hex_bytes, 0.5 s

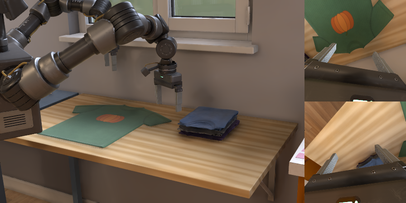R 40 471 1474, 0 100 0, -56 0 83, 110. L -215 429 1976, 0 100 0, -37 0 93, 107. Base. Camera 662, -1 30 95, 100 4 0

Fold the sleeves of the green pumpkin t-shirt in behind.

8868E88358077FE5470BA7A47978C37FE8089E4105800800800
